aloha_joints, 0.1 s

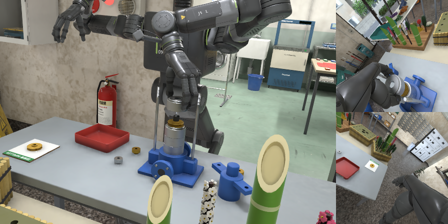R joints 115 96 -72 140 -86 91 -136, 291 -340 323, 0 0 -100, 100 0 0, 96, tips 15 -12 123, 21 106 124, 4 106 125, -13 107 122, -28 104 102. L joints 122 38 -120 111 81 -98 133, 462 248 221, 0 0 -100, -40 -92 0, 52, tips 15 -14 124, 24 -82 125, 6 -81 125, -10 -41 57, -22 -41 52. Torso joints 278. Base. Camera 1181 615 455, -83 -46 -31, -50 86 7
[2.138, 0.669, -2.091, 1.943, 1.411, -1.710, 2.323, 0.55, 0.015, -0.014, 0.124, 0.024, -0.082, 0.125, 0.006, -0.081, 0.125, -0.010, -0.041, 0.057, -0.022, -0.041, 0.052, 2.016, 1.684, -1.262, 2.451, -1.508, 1.585, -2.370, 1.00, 0.015, -0.012, 0.123, 0.021, 0.106, 0.124, 0.004, 0.106, 0.125, -0.013, 0.107, 0.122, -0.028, 0.104, 0.102, 0.278, 0.000, 0.000, 0.000]

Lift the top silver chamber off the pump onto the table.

[2.205, 0.680, -2.044, 1.923, 1.469, -1.771, 2.260, 0.39, 0.017, -0.035, 0.120, 0.023, -0.069, 0.124, 0.006, -0.071, 0.123, -0.010, -0.042, 0.057, -0.021, -0.042, 0.050, 2.016, 1.684, -1.261, 2.451, -1.508, 1.585, -2.370, 1.00, 0.015, -0.012, 0.123, 0.021, 0.106, 0.124, 0.004, 0.106, 0.125, -0.013, 0.107, 0.122, -0.028, 0.104, 0.102, 0.278, 0.000, 0.000, 0.000]
